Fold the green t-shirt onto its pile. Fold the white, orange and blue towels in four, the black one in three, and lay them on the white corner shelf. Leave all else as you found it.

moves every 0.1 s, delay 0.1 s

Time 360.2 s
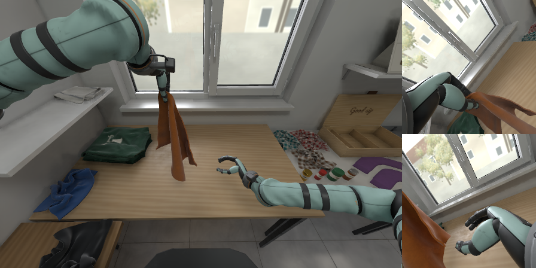C541 R517615335408528526527500596035t513516604i517563605m503564605e615579277 L473544346501600509487509401000t512471606i515460605m506461606e400524298 E500540

R468507514501508505500
R467507513501505503500
R468506512501503501500
R471505511
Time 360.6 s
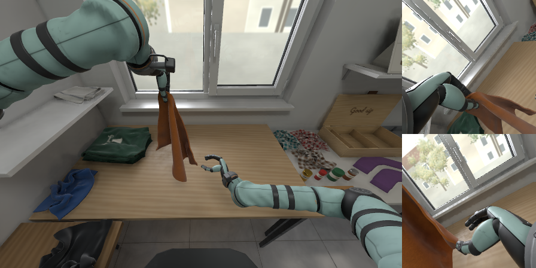C541 R502619341409521536536500593035t513516604i517563605m503564605e600592284 L473544346501600509487509401000t512471606i515460605m506461606e401524297 E500540

R475504510
R481503507
R487501504
R493500502
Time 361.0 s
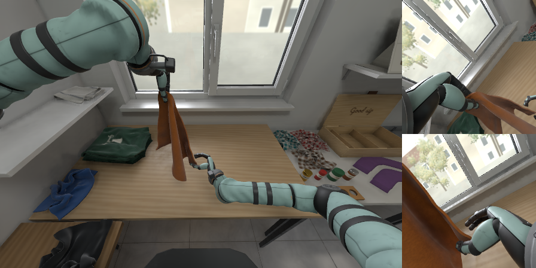C541 R491621346409521537538500593035t513516604i517563605m503564605e589596288 L473544346501600509487509401000t512471606i515460605m506461606e401524297 E500540

hold
hold
hold
hold
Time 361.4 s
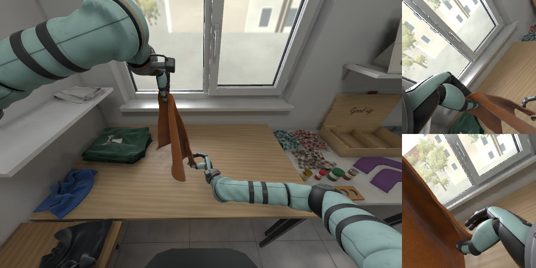C541 R489622347410521537538500593035t513516604i517563605m503564605e587597289 L473544346501600509487509401000t512471606i515460605m506461606e401524297 E500540

hold
R502498499
hold
hold
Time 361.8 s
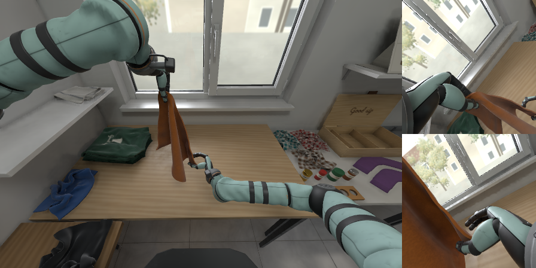C541 R490622347410521537538500593035t513516604i517563605m503564605e588597289 L473544346502600509487509401000t512471606i515460605m506461606e401524297 E500540

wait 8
R499499498t500504500i500495500m500495500
R498499497
R498498497i500495500m500495500
Rt500503500i500495500m500495500
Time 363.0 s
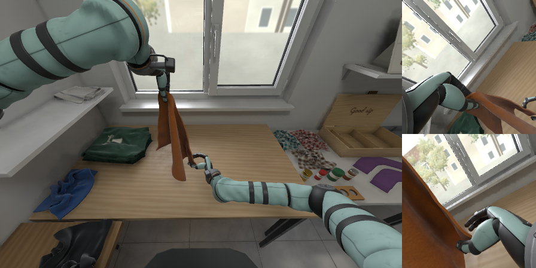C541 R489622346410521537538500593029t513518604i517560605m503560605e587597289 L473544346501600509487509401000t512471606i515460605m506461606e401524297 E500540

Rt500503500i500495500m500495500
Ri500495500m500495500
Rt500503500i500495500m500495500
Rt500503500i500495500m500495500
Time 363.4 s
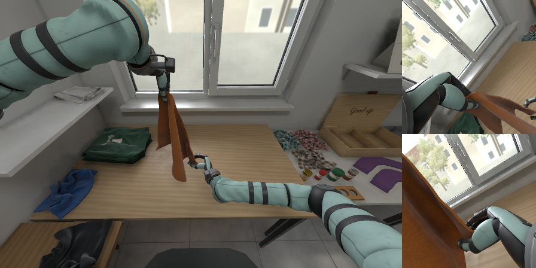C541 R489622346410521537538500593020t513521604i517554605m503554605e587597289 L473544346502600509487509401000t512471606i515460605m506461606e401524297 E500540

Rt500503500i500495500m500495500
Rt500503500i500495500m500495500
Rt500504500i500495500m500495500
Ri500494500m500495500
